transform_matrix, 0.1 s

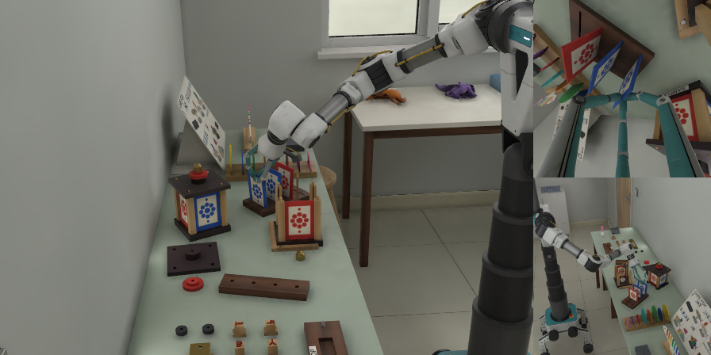R 673 -347 119, 30 -52 -80, 83 56 -5, 1, tips 0 -7 199, 6 5 199, -4 5 199. Base. Camera 708 1389 872, -4 -92 -40, -100 5 -3
matrix: -0.471 0.830 0.299 0.673 0.646 0.555 -0.524 -0.347 -0.601 -0.054 -0.798 0.119; gripper: 0.001; thumb: 0.000 -0.007 0.199; index: 0.006 0.005 0.199; middle: -0.004 0.005 0.199
base: 0.000 0.000 0.000

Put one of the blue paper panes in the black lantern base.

matrix: -0.471 0.830 0.299 0.674 0.646 0.556 -0.524 -0.347 -0.601 -0.054 -0.798 0.123; gripper: 0.000; thumb: 0.000 0.003 0.196; index: -0.001 -0.001 0.196; middle: 0.005 -0.003 0.195
